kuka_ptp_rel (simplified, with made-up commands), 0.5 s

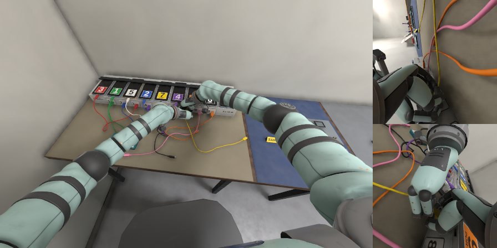R joints 69 35 -66 59 108 -52 -32, 616 -93 777, 9 -4 -100, 34 94 -1, 4, tips 17 28 91, 15 51 92, 5 38 52. L joints 57 11 -47 62 71 -39 -73, 599 -91 782, 70 -18 -69, 25 97 0, 0, tips 18 -30 88, 17 -40 88, 6 -37 54. Torso joints 219. Base. Head -9 46. Camera 147 -11 1332, 57 -10 -81, -15 -99 2

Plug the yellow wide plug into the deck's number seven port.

R: PTP_REL {A1 0.35, A2 -1.43, A3 0.34, A4 -3.23, A5 1.05, A6 -1.10, A7 -1.56}
R: GRIP(0.0)
L: PTP_REL {A1 1.23, A2 -0.93, A3 0.45, A4 -3.39, A5 2.83, A6 0.38, A7 -3.44}
L: SET_thumb({thumb_x -0.6, thumb_y 1.7, thumb_z 1.3})
L: SET_index({index_x -0.9, index_y -1.3, index_z 1.1})
L: SET_middle({middle_x 0.1, middle_y 0.1, middle_z 5.4})
